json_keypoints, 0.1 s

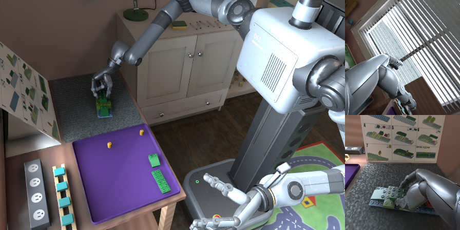R 592 -395 46, 6 49 -87, 93 -33 -12, 13, tips 17 27 123, 25 67 124, 6 45 63, -14 43 56. L 498 320 296, 78 -62 2, -62 -78 8, 96, tips 17 13 122, 29 -106 123, 6 -107 125, -18 -107 121. Base. Camera 732 543 849, -34 -63 -70, -92 38 10
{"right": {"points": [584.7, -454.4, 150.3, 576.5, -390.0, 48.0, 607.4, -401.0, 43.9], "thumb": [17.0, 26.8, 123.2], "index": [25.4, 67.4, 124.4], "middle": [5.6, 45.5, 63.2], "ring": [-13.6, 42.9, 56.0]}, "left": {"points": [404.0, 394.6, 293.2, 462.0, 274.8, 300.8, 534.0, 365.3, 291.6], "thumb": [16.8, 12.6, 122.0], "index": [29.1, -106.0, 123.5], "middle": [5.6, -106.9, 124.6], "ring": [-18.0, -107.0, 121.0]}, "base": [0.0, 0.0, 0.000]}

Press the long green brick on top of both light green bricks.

{"right": {"points": [583.4, -455.2, 139.5, 581.1, -393.0, 36.4, 599.8, -399.7, 33.9], "thumb": [23.4, 56.5, 112.8], "index": [22.4, 38.5, 112.4], "middle": [5.6, 45.5, 63.1], "ring": [-13.5, 42.9, 56.0]}, "left": {"points": [404.1, 394.6, 293.0, 462.1, 274.8, 300.6, 534.1, 365.3, 291.4]}}
